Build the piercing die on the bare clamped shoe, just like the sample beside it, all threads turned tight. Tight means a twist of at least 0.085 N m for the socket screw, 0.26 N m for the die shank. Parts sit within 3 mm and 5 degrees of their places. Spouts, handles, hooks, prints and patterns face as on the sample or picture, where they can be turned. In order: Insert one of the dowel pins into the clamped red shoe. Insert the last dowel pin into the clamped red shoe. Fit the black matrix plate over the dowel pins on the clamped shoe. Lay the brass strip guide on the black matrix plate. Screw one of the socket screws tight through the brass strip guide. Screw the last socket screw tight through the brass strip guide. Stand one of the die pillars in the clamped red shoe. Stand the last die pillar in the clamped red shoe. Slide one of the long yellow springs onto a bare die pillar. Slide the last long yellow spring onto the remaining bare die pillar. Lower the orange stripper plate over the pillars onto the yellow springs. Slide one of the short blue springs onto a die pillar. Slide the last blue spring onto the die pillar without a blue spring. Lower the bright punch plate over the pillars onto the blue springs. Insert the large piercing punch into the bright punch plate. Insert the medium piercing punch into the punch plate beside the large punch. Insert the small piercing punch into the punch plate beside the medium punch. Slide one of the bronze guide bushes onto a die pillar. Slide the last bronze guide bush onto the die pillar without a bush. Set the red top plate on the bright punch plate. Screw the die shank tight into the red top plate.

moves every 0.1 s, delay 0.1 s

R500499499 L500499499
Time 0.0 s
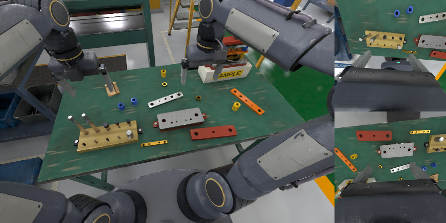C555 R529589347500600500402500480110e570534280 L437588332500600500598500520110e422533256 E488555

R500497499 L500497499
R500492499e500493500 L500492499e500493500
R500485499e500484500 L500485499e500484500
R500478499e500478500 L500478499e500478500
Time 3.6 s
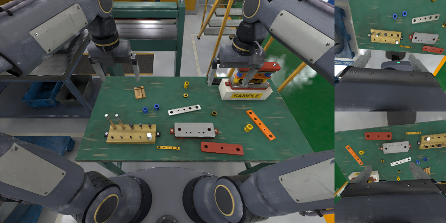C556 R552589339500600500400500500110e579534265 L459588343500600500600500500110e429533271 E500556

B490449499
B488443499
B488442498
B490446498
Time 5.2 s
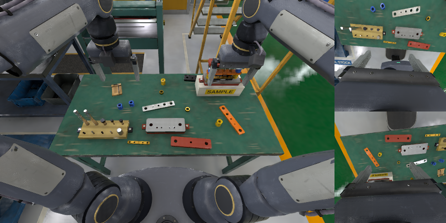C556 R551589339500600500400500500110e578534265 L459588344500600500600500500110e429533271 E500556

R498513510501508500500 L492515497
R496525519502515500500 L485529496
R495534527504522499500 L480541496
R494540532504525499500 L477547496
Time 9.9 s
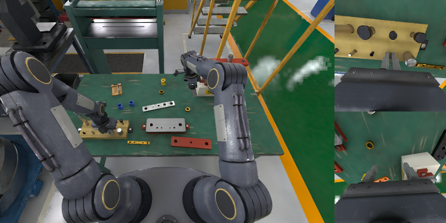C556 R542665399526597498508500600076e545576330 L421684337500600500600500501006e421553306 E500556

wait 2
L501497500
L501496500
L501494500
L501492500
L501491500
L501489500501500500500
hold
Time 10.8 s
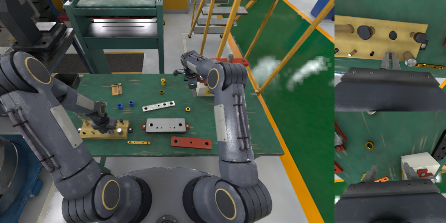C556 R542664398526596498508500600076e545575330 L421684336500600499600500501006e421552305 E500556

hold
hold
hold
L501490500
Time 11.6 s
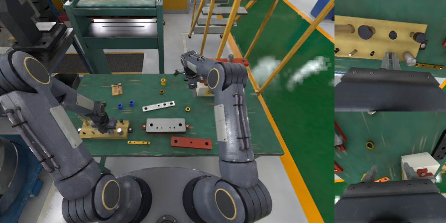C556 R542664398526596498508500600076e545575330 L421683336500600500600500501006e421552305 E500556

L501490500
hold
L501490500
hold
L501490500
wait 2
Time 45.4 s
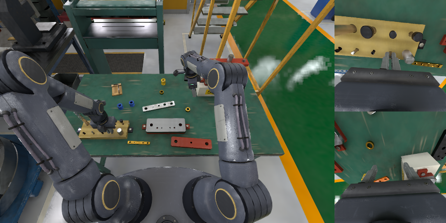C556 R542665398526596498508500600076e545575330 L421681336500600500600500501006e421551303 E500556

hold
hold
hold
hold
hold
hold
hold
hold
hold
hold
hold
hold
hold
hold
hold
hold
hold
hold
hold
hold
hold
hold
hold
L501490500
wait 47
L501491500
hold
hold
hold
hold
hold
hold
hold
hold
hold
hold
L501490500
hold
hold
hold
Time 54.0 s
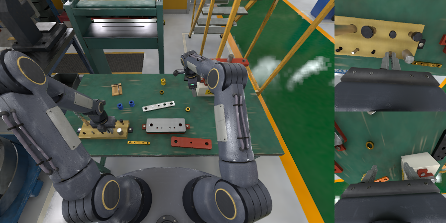C556 R542665398526596498508500600076e545575330 L421680336500600500600500501006e421550303 E500556

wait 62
L501491500
hold
hold
hold
hold
hold
hold
hold
hold
hold
hold
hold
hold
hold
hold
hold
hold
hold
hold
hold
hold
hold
L501491500
hold
hold
hold
hold
hold
hold
hold
hold
hold
hold
hold
hold
hold
hold
L501491500
hold
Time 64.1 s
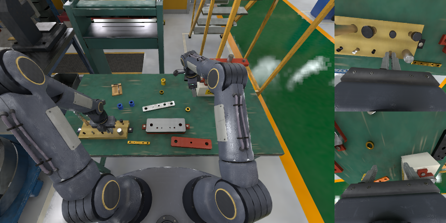C556 R542665398526596498508500600076e545575330 L421680336500600500600500501006e421550302 E500556

hold
hold
hold
hold
hold
hold
hold
hold
hold
hold
hold
hold
hold
L501491500
hold
hold
hold
hold
hold
hold
hold
hold
hold
hold
hold
hold
hold
L501491500
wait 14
L501491500
hold
hold
hold
hold
hold
hold
hold
hold
hold
hold
hold
hold
L501491499
hold
hold
L501490500
hold
hold
hold
hold
hold
hold
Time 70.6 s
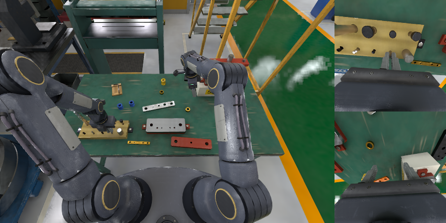C556 R542665398526596498508500600076e545575330 L421679336500600500600500501006e421550302 E500556

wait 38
L501491499
hold
hold
hold
hold
hold
hold
hold
hold
hold
hold
hold
hold
hold
hold
hold
hold
L501491499
hold
hold
hold
hold
hold
hold
hold
hold
hold
hold
L501490500
hold
hold
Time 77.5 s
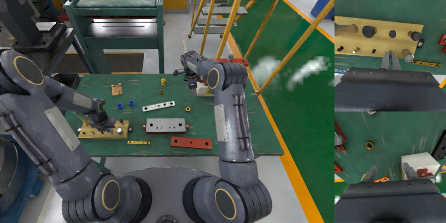C556 R542665398526596498508500600076e545575330 L421679336500600500600500501006e421549301 E500556

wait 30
L501491499
hold
hold
hold
hold
hold
hold
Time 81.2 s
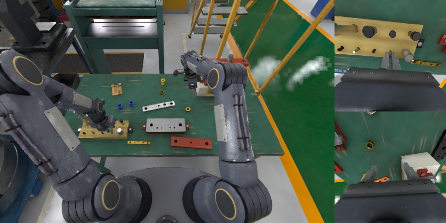C556 R542665398526596498508500600076e545575330 L421678336500600500600500501006e421549301 E500556

hold
hold
hold
hold
hold
hold
hold
hold
hold
L501491499
hold
hold
hold
hold
hold
hold
hold
hold
hold
hold
hold
hold
hold
L501491499
hold
hold
hold
hold
hold
hold
hold
hold
hold
hold
hold
L501491499
hold
hold
hold
hold
hold
hold
hold
hold
hold
hold
hold
L501491499
hold
hold
hold
hold
hold
hold
hold
hold
hold
hold
hold
L501491499
hold
hold
hold
hold
hold
hold
hold
L501490499
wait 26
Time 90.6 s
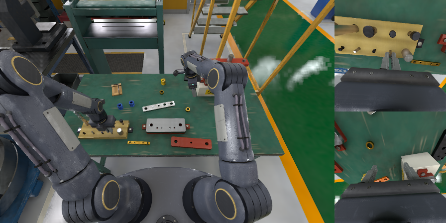C556 R542665398526596498508500600076e545575330 L421678336500600500600500501006e421549301 E500556

hold
hold
hold
hold
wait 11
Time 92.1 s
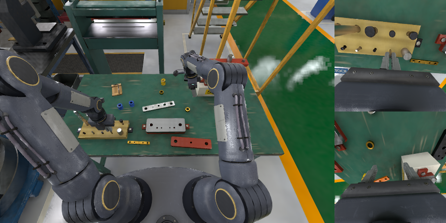C556 R542665399526597498508500600076e545576330 L421676337500600501600500501006e421548300 E500556

hold
hold
hold
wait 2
L501490499
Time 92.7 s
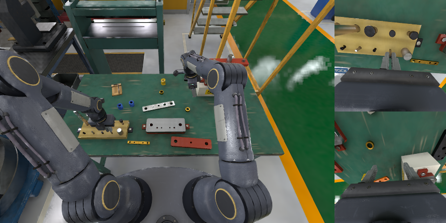C556 R542665399526597498508500600076e545576330 L421676337500600500600500501006e421548300 E500556

L503481499
L510470500
L519467501
L533475503
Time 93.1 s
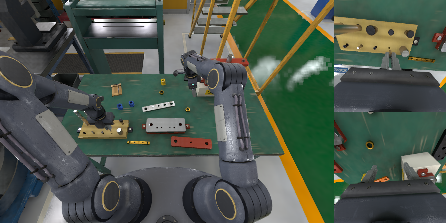C556 R542665399526597498508500600076e545576330 L423670337500600500600500501006e422544295 E500556

L546488504
L555499504
L557505503
L557507503
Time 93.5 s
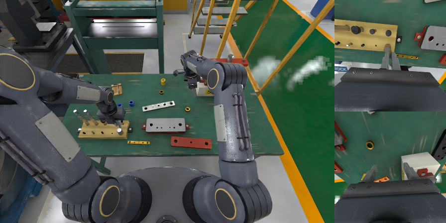C556 R542665399526597498508500600076e545576330 L442664339500600500600500501006e433541295 E500556

L557508504
L557507505
L557507504
L558507504
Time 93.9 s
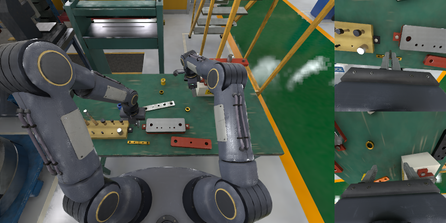C556 R542665399526597498508500600076e545576330 L466667341500600500600500501006e447544303 E500556

L557508504
L557508504
L556507504499500500500
L555507504
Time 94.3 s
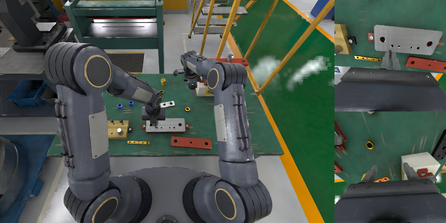C556 R542665399526597498508500600076e545576330 L486670343500600500600500501006e460547307 E500556

L552507504
L540505503
L526503501
L512501500
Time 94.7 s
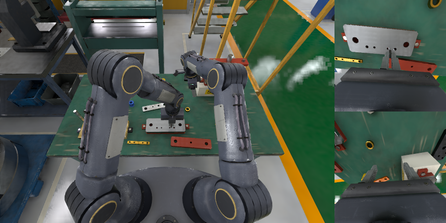C556 R542665398526597498508500600076e544576330 L509674345499600499600501501006e475554309 E500556

hold
hold
hold
hold
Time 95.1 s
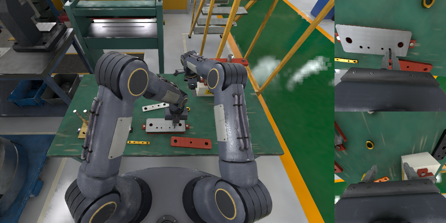C556 R542665399526597498508500600076e545576330 L511674345500600499600500501006e476555310 E500556

L499499499
L498499499
hold
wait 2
L499504499502500500500
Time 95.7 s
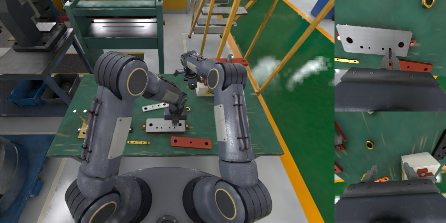C556 R542665399526597498508500600076e545576330 L510674345500600499600500501006e475554310 E500556

L498508499503500500500
L499511499
L500510499
hold
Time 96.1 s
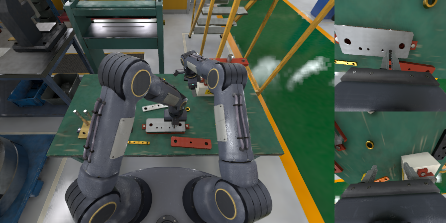C556 R542665399526597498508500600076e545576330 L510677345500600502600500501006e477555310 E500556

hold
hold
hold
L499508499
L499512498
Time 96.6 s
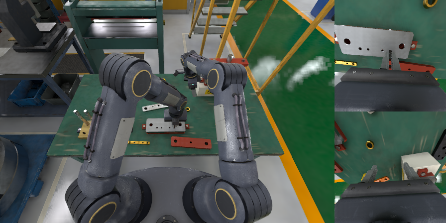C556 R542665399526597498508500600076e545576331 L510677345500600502600500501006e477556310 E500556

L498513498
L498514498500500500500
L498515498
L498515498
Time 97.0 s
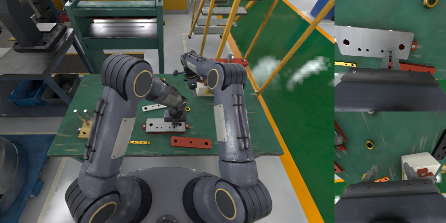C556 R542665399526597498508500600076e545576331 L510679346500600503600500501007e478557311 E500556

L498515497
L498514497
hold
hold
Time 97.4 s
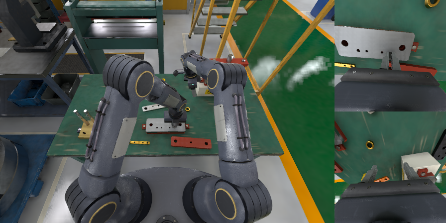C556 R542665399526597498508500600076e545576331 L510680346500600503600500501006e478557311 E500556

L498508497
L498506497
L498503497
R500499499 L499500497
hold
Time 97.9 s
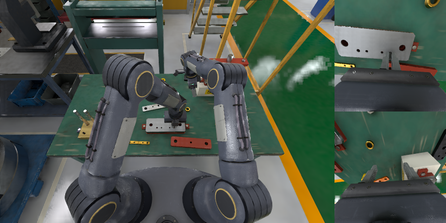C556 R542665399526597498508500600076e545576330 L510680345500600503600500501006e478557311 E500556

hold
L499500497499500500513
hold
hold
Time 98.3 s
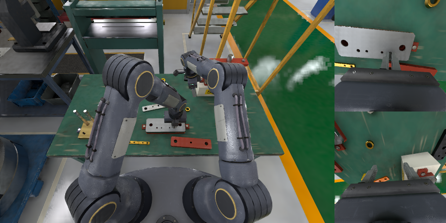C556 R542665398526597498508500600076e545576330 L510680345500600502600500501007e478557311 E500556

L499499499
L499498500
L500494499
L500489499
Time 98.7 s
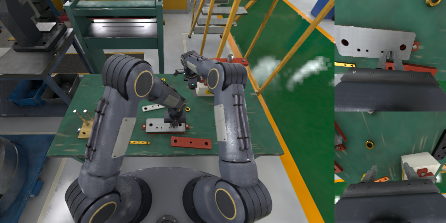C556 R542665399526597498508500600076e545576330 L510680345500600502600500501019e478557311 E500556

L500482499
L499480499
L500485500499500500500
L500492501
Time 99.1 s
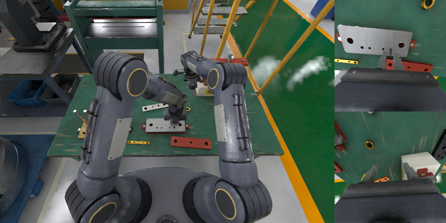C556 R542665399526597498508500600076e545576330 L510673345500600502600500501019e476554308 E500556

L500497501499500500500
hold
L500500499
L500500499500500500480
hold
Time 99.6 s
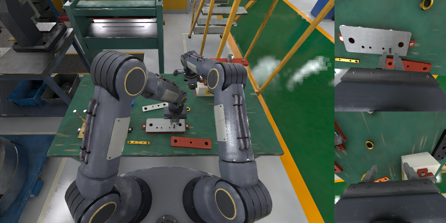C556 R542665399526597498508500600076e545576330 L510672345500600500600500501019e475553308 E500556

hold
hold
hold
L499503499
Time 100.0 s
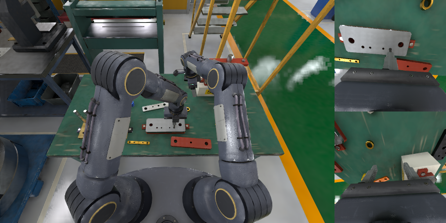C556 R542665399526597498508500600076e545576330 L510672345500600500600500501000e475553308 E500556

L499506499
L499508498
L499508498
L499508498
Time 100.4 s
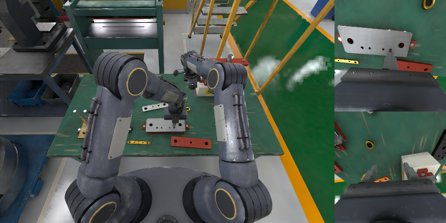C556 R542665399526597498508500600076e545576330 L510674345500600500600500501000e475554309 E500556

L498512498
L498515498
L497518498
L496519497
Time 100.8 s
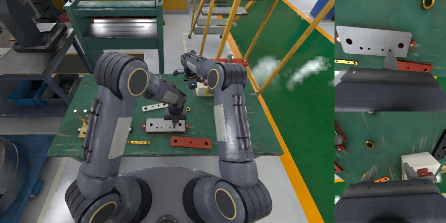C556 R542665399526597498508500600076e545576331 L510675346501600501600499501000e476555310 E500556

L496518496
L496520497
L496519497
L496518498
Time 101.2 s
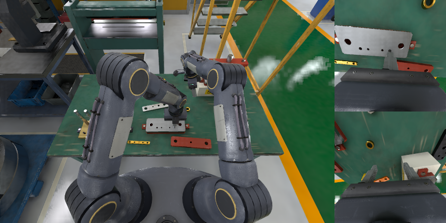C556 R542665399526597498508500600076e545576331 L510676346501600501600499501000e476556311 E500556

hold
L497513498
L497509498
L497504498
L497500498
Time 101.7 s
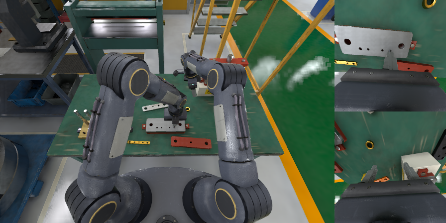C556 R542665399526597498508500600076e545576331 L510676346501600500600499501000e476555311 E500556

hold
L497500498
hold
hold
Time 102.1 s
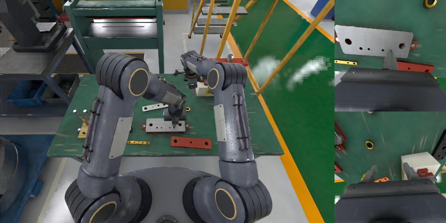C556 R542665399526597498508500600076e545576330 L510676345500600500600500501000e476555310 E500556

L497494499
L492488498
L479486498
L464489496
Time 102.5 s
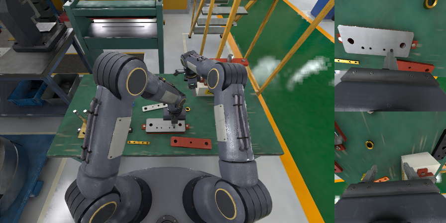C556 R542665399526597498508500600076e545576330 L507673345500600500600500501000e472552308 E500556

L452493496
L447496495
L446498496
L445498495
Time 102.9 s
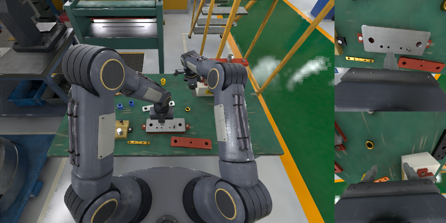C556 R542665399526597498508500600076e545576330 L491670344500600500600500501000e462548307 E500556

L444498495
L445498495
L445498495
L445498495500500500522
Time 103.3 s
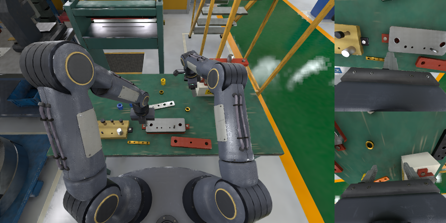C556 R542665399526597498508500600076e545576330 L468670342500600500600500501000e448545304 E500556

L446498495
L447498495
L447497495
L446497495
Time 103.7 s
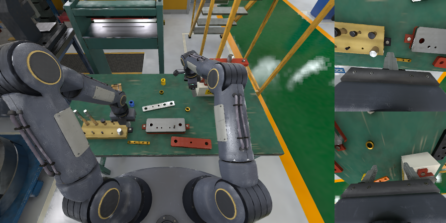C556 R542665399526597498508500600076e545576330 L445669340501600500600499501000e433544300 E500556

L444497495
L446498495
L447498495
L447498496
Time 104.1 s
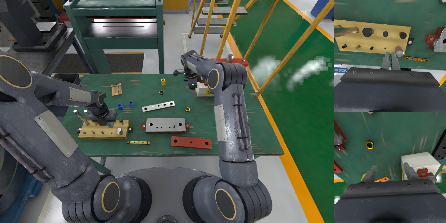C556 R542665399526597498508500600076e545576330 L420668338501600500600499501019e419545293 E500556

L447498496
L451497496
L463498496
L476498497500500501500
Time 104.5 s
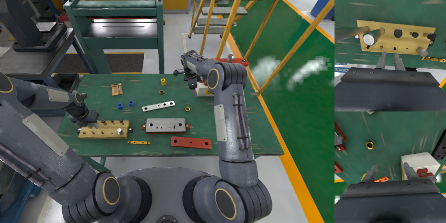C556 R542665399526597498508500600076e545576330 L401667337501600500600499501022e413546291 E500556

L490499498
L498499499
hold
hold
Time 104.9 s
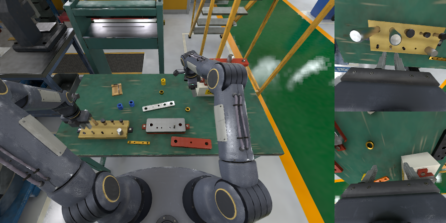C556 R542665399526597498508500600076e545576330 L395667336500600500600500501022e411547290 E500556

hold
hold
L502499499
hold
L502499500
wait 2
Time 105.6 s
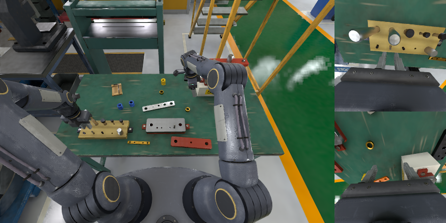C556 R542665399526597498508500600076e545576330 L395667337500600500600500501022e411547290 E500556

L501504499
L501511499
L501520499
L501525499
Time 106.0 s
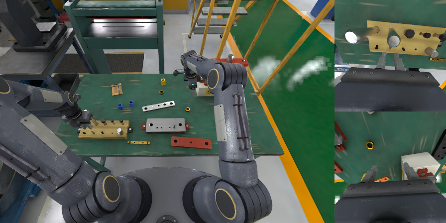C556 R542665399526597498508500600076e545576330 L395670337500600500600500501022e410549293 E500556

L501526499
L501522499
L501517499
L501513499
